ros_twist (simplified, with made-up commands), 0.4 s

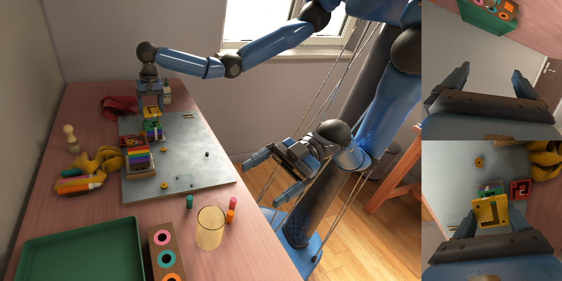R 707 -205 154, 0 1 -100, 98 18 0, 67. L 488 341 266, 91 28 -31, -33 93 -13, 94. Base. Camera 715 651 626, -25 -77 -59, -97 24 9

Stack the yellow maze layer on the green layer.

right_twist: {linear: {x: 0.000, y: 0.001, z: -0.021}, angular: {x: -0.02, y: 0.01, z: 0.00}}
right_gripper: {position: 0.057}
left_twist: {linear: {x: 0.000, y: 0.000, z: 0.000}, angular: {x: 0.00, y: 0.00, z: 0.00}}
left_gripper: {position: 0.094}
cmd_vel: {linear: {x: 0.000, y: 0.000}, angular: {z: 0.000}}
